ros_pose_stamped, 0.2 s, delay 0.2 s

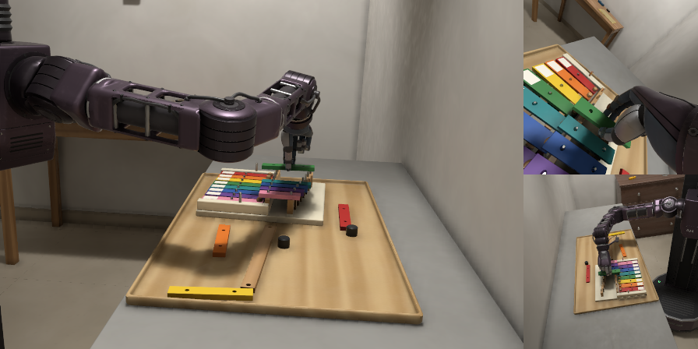R 489 -378 94, -1 1 -100, 89 46 -1, 18, tips 13 24 105, 20 54 105, 6 54 105, -8 35 48, -18 34 44. Base. Camera -532 -981 401, 80 53 -27, 56 -83 4
pose: {position: {x: 0.4889, y: -0.3783, z: 0.0940}, orientation: {x: -0.519, y: -0.855, z: -0.001, w: 0.006}}
gripper: {position: 0.0177}
thumb: {thumb_x: 0.0127, thumb_y: 0.0236, thumb_z: 0.1045}
index: {index_x: 0.0198, index_y: 0.0535, index_z: 0.1053}
middle: {middle_x: 0.0057, middle_y: 0.0542, middle_z: 0.1054}
ring: {ring_x: -0.0081, ring_y: 0.0346, ring_z: 0.0479}
little: {little_x: -0.0179, little_y: 0.0336, little_z: 0.0437}
base: {forward: 0.0000, left: 0.0000, turn_left: 0.000}

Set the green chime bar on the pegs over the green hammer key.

pose: {position: {x: 0.4943, y: -0.3768, z: 0.0806}, orientation: {x: -0.526, y: -0.851, z: -0.002, w: 0.002}}
gripper: {position: 0.0027}
thumb: {thumb_x: 0.0136, thumb_y: 0.0343, thumb_z: 0.1019}
index: {index_x: 0.0189, index_y: 0.0468, index_z: 0.1035}
middle: {middle_x: 0.0054, middle_y: 0.0500, middle_z: 0.1043}
ring: {ring_x: -0.0082, ring_y: 0.0347, ring_z: 0.0476}
little: {little_x: -0.0176, little_y: 0.0337, little_z: 0.0437}
base: {forward: -0.0001, left: 0.0000, turn_left: 0.000}
